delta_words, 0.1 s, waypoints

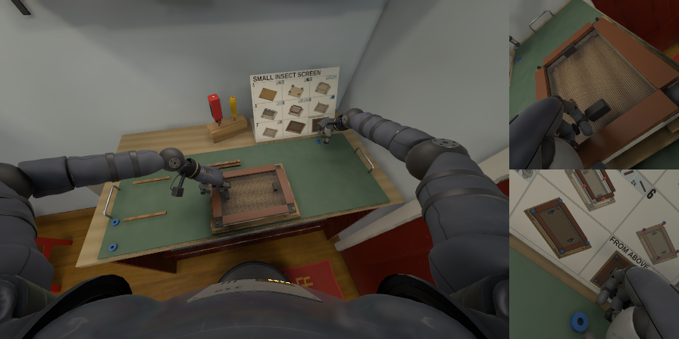R 327 598 611, 0 100 0, -18 0 98, 21, tips 16 21 106, 17 72 107, 6 43 74, -10 40 66, -21 40 59. L -151 600 311, -3 100 -5, -98 -4 -17, 22, tips 17 -21 107, 17 -71 108, 6 -45 62, -10 -43 56, -22 -41 51. Base. Head 0 55. Camera 1456, 0 82 57, 100 0 0

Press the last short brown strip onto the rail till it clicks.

R right 0 tipaway 0 open 1t500500501i500500500m500500499r500500500l500500500 L left 1 up 6 near 1 tipaway 0 open 1t500499500i500499500m500502511r500502506l500502505 B500500500 E499500
